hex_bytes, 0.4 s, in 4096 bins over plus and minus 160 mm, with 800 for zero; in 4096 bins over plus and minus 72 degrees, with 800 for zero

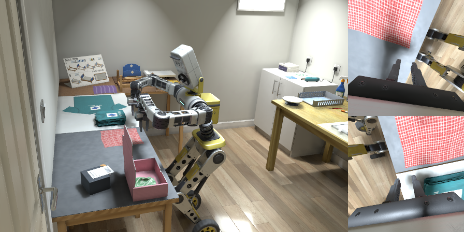R -237 844 2095, 1 100 0, -95 1 -31, 30. L -155 844 1834, 0 100 0, 92 0 38, 29. Base. Camera 955, 2 38 93, 100 -4 0

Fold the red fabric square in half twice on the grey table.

800800800800800800B9D8C882F8067ED7FC85CBD9800800800
